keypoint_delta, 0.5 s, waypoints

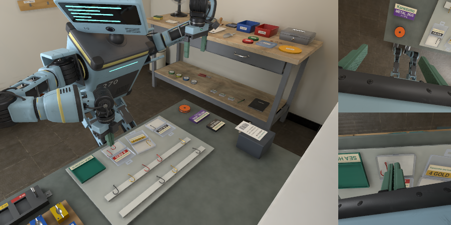R -227 641 692, 1 100 1, 55 -1 83, 1. L 128 370 1025, 0 100 0, -69 0 -72, 110. Base. Camera 687, 1 57 82, 100 -2 0

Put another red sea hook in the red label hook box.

R499519499503501503498501496 L500500500 B500500500
